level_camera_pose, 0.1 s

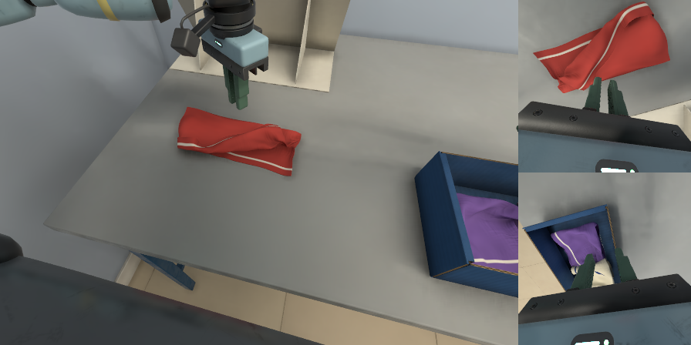R 348 216 204, -1 100 1, 24 -1 97, 35. L -39 279 360, 0 100 -1, -64 1 77, 13. Base. Head 14 55. Camera 363, 0 82 57, 100 0 0
R587554301499600501524499597035 L490570340500600499436501577013 B500500500 E500500

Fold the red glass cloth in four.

L491572341501600499448502585012
